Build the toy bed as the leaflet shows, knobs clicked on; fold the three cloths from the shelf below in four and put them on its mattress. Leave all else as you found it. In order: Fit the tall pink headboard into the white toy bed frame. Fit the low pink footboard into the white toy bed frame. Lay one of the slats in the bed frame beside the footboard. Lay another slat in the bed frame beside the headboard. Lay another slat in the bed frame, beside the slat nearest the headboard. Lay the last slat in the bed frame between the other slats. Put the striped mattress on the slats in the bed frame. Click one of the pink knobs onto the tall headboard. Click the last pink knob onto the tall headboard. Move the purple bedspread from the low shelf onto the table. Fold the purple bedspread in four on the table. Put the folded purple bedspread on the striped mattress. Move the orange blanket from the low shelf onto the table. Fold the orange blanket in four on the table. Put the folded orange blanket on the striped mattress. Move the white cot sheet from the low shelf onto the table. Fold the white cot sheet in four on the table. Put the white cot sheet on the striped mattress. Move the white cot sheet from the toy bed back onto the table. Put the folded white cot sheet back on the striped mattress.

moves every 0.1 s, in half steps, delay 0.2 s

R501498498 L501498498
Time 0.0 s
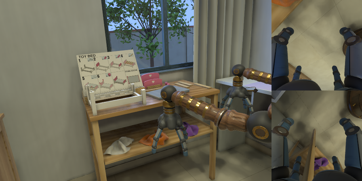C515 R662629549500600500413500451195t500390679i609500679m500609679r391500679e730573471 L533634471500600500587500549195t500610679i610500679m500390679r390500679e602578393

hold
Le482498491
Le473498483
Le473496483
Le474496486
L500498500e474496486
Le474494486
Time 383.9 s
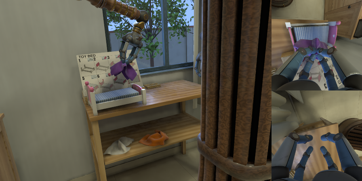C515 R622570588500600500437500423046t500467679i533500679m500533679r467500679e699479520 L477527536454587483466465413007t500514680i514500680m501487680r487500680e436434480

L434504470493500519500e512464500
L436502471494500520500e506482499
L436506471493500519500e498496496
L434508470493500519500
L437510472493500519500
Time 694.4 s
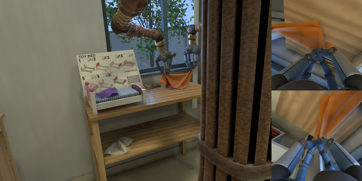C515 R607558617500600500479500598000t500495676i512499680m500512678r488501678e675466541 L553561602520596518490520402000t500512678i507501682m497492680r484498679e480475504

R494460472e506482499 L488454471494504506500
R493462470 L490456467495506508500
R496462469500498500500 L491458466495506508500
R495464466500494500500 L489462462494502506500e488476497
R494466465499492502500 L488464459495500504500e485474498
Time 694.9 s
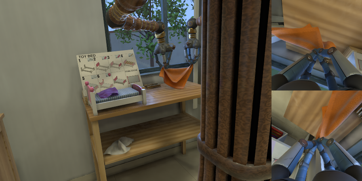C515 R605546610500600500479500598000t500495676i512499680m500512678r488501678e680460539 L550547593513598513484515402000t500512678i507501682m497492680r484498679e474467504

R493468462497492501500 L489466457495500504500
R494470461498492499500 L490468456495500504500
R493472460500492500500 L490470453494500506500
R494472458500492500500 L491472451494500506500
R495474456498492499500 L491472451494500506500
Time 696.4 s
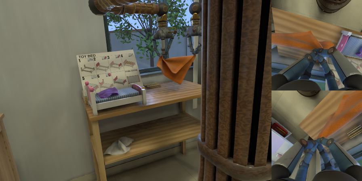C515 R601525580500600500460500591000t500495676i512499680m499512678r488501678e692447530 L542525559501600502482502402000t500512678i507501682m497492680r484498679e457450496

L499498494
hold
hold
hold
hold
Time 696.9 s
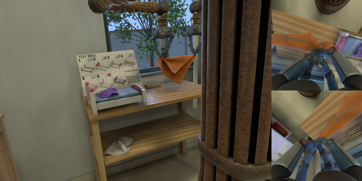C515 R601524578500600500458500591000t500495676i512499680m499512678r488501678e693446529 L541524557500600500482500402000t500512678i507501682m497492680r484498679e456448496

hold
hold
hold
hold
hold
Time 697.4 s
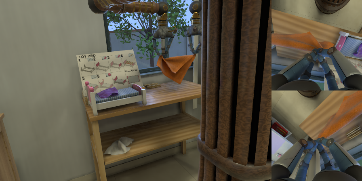C515 R601524578500600500458500591000t500495676i512499680m499512678r488501678e693446529 L541524557500600500482500402000t500512678i507501682m497492680r484498679e456448496

hold
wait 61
R500502493 L501502491
R503508488 L504508486
R507514481 L507516481
R511520476 L511522476
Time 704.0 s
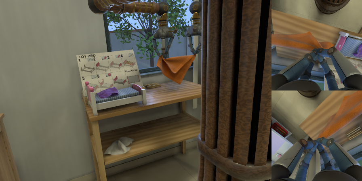C515 R601525578500600500458500591000t500495676i512499680m499512678r488501678e693446529 L542525556500600500482500402000t500512678i507501682m497492680r484498679e456448496

R514526471 L514528471
R513532468 L515532469
R513534473e511516490 L513534473e504514505
R508532479e505506496 L508534479e505516503
R506530490500498500500e502518501 L504532490e505522503
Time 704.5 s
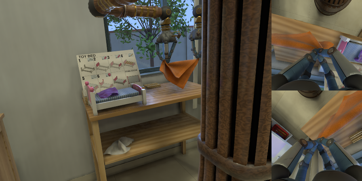C515 R605533571500600500458500591000t500495676i512499680m499512678r488501678e697450526 L545533549500600500482500402000t500512678i507501682m497492680r484498679e456453496

R500530500500494500500 L500534500e508524503
R496532510500492500500e489526510 L494532513e508522505
R493530519500490500500 L490530522
R488530526500488500500 L487532527
R486524534500488500500 L485526535
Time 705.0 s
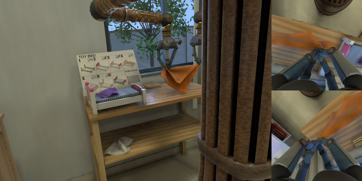C515 R605542571500600500454500589000t500495676i512499680m499512678r488501678e698454526 L546542550500600500482500402000t500512678i507501682m497492680r484498679e457457497

R486528534500488500500 L485530535
R485528535503488499500 L486530536
R486528536503488499500e468514524 L486530536e517516506
R485526535502488501500 L485530535e517514506
R486526536502490501500 L485528535e519516507
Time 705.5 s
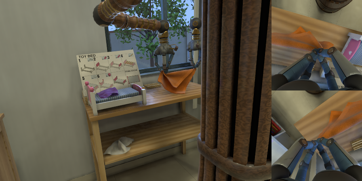C515 R602549580500600499445501583000t500495676i512499680m499512678r488501678e692460530 L543550559500600499482499402000t500512678i507501682m497492680r484498679e460463498

R485528535502490501500 L485530535
R486528534501492498500 L485530535
R486528534501496498500 L485530535
R485528535 L485530535
R486528534 L486530534
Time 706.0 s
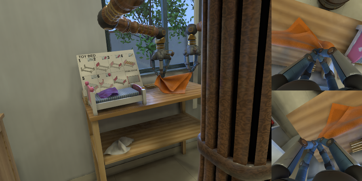C515 R598558591500600499437501577000t500495676i512499680m499512678r488501678e684465536 L539559570500600499482499402000t500512678i507501682m497492680r484498679e464468500

R486528534e465518518 L486530534e531514511
R487528535e463516517 L486530534e535516513
R485528535 L487530535
R485528535 L486532534
R485528535 L486532534
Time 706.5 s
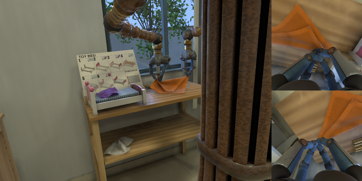C515 R595567601500600499436501577000t500495676i512499680m499512678r488501678e675470540 L535568581500600499482499402000t500512678i507501682m497492680r484498679e471472502

R486526534 L484530532
R487524527 L489526529
R490520522 L489520524
R494512517 L492514516
R494508510e476504508 L494510510
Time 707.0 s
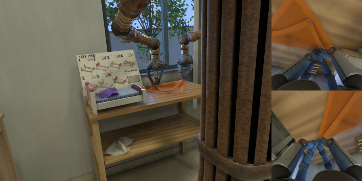C515 R591575611500600499436501577000t500495676i512499680m499512678r488501678e665476544 L531577591500600499482499402000t500512678i507501682m497492680r484498679e480479503

R495504504 L498504503
hold
R499496497502498501500
L498496496502500501500
hold
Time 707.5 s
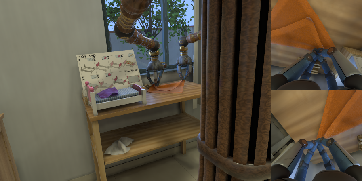C515 R590578615500600499436501577000t500495676i512499680m499512678r488501678e662477545 L530580594500600500482500402000t500512678i507501682m497492680r484498679e484481504

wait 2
L499498497t500482488i464499476m503531477
L499500497t500490493i479499488m503519486r520502487
Lt500507499i504499497m503496495r501502495
Lt500516501i521499496m503480501r487502499
Lt500515501i524499497m503481500r485502501
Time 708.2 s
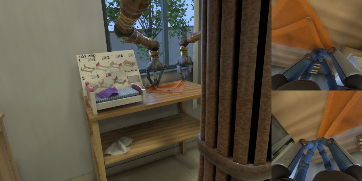C515 R590578615500600500436500577000t500495676i512499680m499512678r488501678e662477545 L530580594500600500482500402001t500512678i507501682m497492680r484498679e484481504

Lt500512502i520499499m501483502r486501503
Lt500505500i510500500r494500501
Li503500500r499500500
hold
L499500497
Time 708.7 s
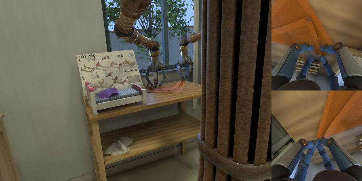C515 R590578615500600500436500577000t500495676i512499680m499512678r488501678e662477545 L530580594500600500482500402038t500530679i529500679m500473678r470500679e484481504

L499502497t500499500
hold
L499500497
L499502497
L499502497
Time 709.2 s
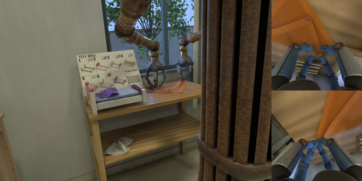C515 R590578615500600500436500577000t500495676i512499680m499512678r488501678e662477545 L530581594500600500482500402041t500530678i530500679m500470679r470500679e484481504

L499502497
L498502496
L498502496
L499502497
hold
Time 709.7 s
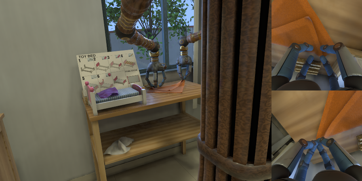C515 R590578615500600500436500577000t500495676i512499680m499512678r488501678e662477545 L530582594500600500482500402040t500530678i530500679m500470679r470500679e485482504

hold
L498498496
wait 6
L500490496
L503478492e504488505
L504466490e500480507
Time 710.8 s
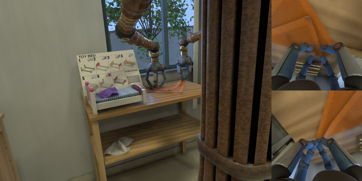C515 R590578615500600500436500577000t500495676i512499680m499512678r488501678e662477545 L530583594500600500482500402040t500530678i530500679m500470679r470500679e485482504

L505456492
L511454486
L517454480
L527466472498504499500
L538480467498508499500
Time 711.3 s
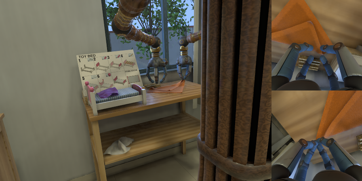C515 R590578615500600500436500577000t500495676i512499680m499512678r488501678e662477545 L532573592500600501482500402040t500530678i530500679m500470679r470500679e481476504

L547490464500508500500e511496505
L552496460500508500500e512498503
L553500458498508499500e515504502
L553502458498508499500e520504506
L552502460500510500500
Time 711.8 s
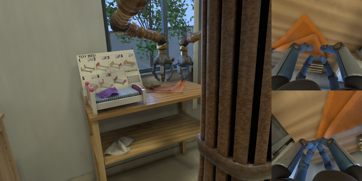C515 R590577615500600500436500577000t500495676i512499680m499512678r488501678e662476545 L544569583500600501476500403040t500530678i530500679m500470679r470500679e479473504

L550502459500508500500
L549506460498508499500
L547514464498506499500
L543524466500504500500e528516504
L539532468e528516504
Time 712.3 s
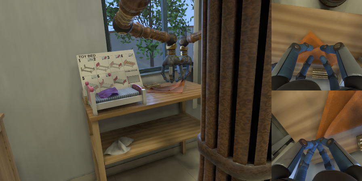C515 R590578615500600500436500577000t500495676i512499680m499512678r488501678e662477545 L557570573500600500469500405040t500530678i530500679m500470679r470500679e482474505

L534530472
L530528476
L521520482
L513514487
L507506493
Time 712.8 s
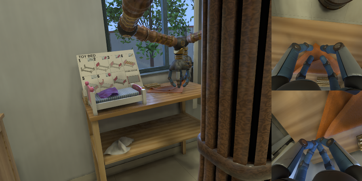C515 R590578615500600500436500577000t500495676i512499680m499512678r488501678e662477545 L568579566500600500467500406040t500530678i530500679m500470679r470500679e488479505

hold
hold
hold
hold
hold
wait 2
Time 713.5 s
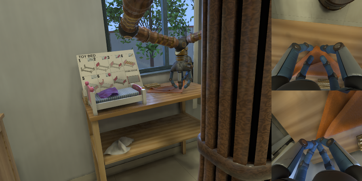C515 R590578615500600500436500577000t500494676i512499680m499512678r488501678e662477545 L570581565500600500467500406040t500530678i530500679m500470679r470500679e489480505

hold
hold
hold
hold
hold
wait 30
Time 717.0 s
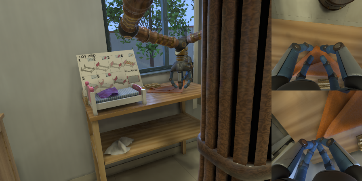C515 R590578615500600500436500577000t500494676i512499680m499512678r488501678e662477545 L570581565500600500467500406040t500530678i530500679m500470679r470500679e489480505

hold
hold
hold
hold
hold
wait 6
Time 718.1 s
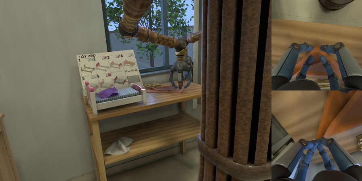C515 R590578615500600500436500577000t500494676i512499680m499512678r488501678e662477545 L570581565500600500467500406040t500530678i530500679m500470679r470500679e489480505

hold
hold
hold
hold
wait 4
L499502497
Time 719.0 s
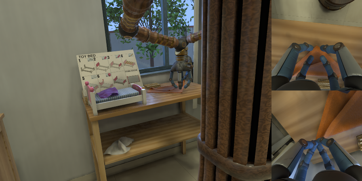C515 R590578615500600500436500577000t500494676i512499680m499512678r488501678e662477545 L570581565500600500467500406040t500530678i530500679m500470679r470500679e489480505

L499508497
L498514496
L498518496
L498520499
L498518499
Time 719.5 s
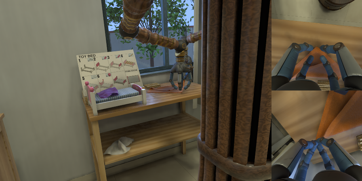C515 R590578615500600500436500577000t500494676i512499680m499512678r488501678e662477545 L570583564500600500467500406040t500530678i530500679m500470679r470500679e490481505

L499514497
L499510497
hold
L498500496
Le506496502
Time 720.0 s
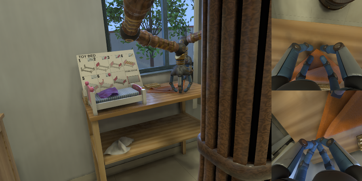C515 R590578615500600500436500577000t500494676i512499680m499512678r488501678e662477545 L570588565500600500467500406040t500530678i530500679m500470679r470500678e491484504

hold
hold
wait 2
L498498499
L498500499
hold
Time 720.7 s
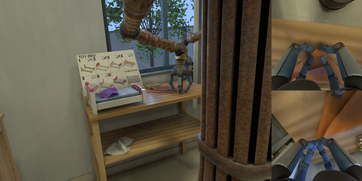C515 R590578615500600500436500577000t500494676i512499680m499512678r488501678e662477545 L570588564500600500467500406040t500530678i530500679m500470679r470500678e491484504

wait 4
Lm501499501r500500501
hold
L499500497
L499502497m500499500
hold
L499504497
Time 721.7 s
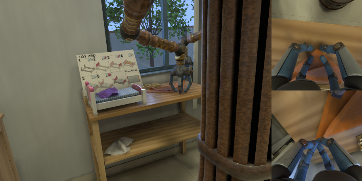C515 R590578615500600500436500577000t500494676i512499680m499512678r488501678e662477545 L570588565500600500467500406040t500530678i530500679m500470679r470500679e491484504

Lr499500500
hold
Lm500498501
hold
L499504497
Lr498499501
hold
Lm499497501
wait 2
Lm500497502
hold
L499504497
Lm500498501r499499501
Lt500496501i496500501m500504501r504499501
L498504499i496500500m500504500
Lt500495500i495500500m500505500r505500500
Lt500494500i494500500m500505500r505500500
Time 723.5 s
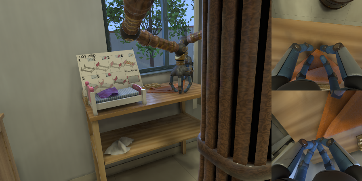C515 R590577615500600500436500577000t500494676i512499680m499512678r488501678e662477545 L570588565500600501467500406038t500529679i530500679m500471679r471500679e491484504

L498504499t500494500i495500500m500504500r505500500
Lt500495500i494500500m500504501r504500501
L499504497t500494499i494500499m499504500r504499500
L499504497t500494499i494500499m499505500r504499500
L498504499t500495500i494500500m499505500r505499500
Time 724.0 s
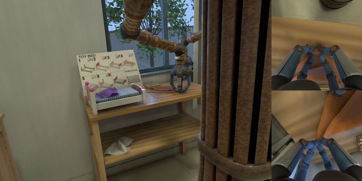C515 R590578615500600500436500577000t500494676i512499680m499512678r488501678e662477545 L570588566500600501467500406020t500519679i521500679m501479679r480501679e492484504

L498504499t500496500m499504500
Lt500495500i495500500m499504500r504499500
L499506497t500495500i494500499m499505500r504499500
L498506499t500495499i494500499m499500500r504500500
L498504499t500493499i494500499r505500500
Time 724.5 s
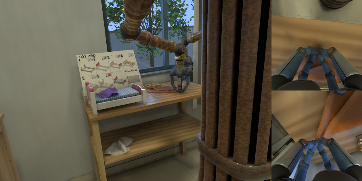C515 R590577615500600500436500577000t500494676i512499680m499512678r488501678e662477545 L569588566500600500467500406008t500512679i514500679m501485679r485500679e492484505

Lt500498499i493500500r500499500
L498506499i492500501
Lt500497498i491500500r502500499
Lt500492497i493500494m500505498r508500497
L498506499t500489495i489500490m500510495r513500494
